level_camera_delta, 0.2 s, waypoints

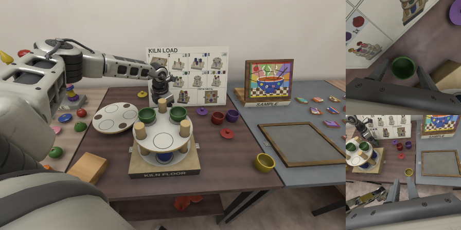R 330 197 135, -21 77 61, 95 1 32, 19. L -38 441 515, 10 99 8, 62 0 -78, 75. Base. Head 32 43. Camera 472, 0 68 74, 100 0 0

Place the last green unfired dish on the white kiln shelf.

R500500500 L500500500500501500479 B500500500 E500499
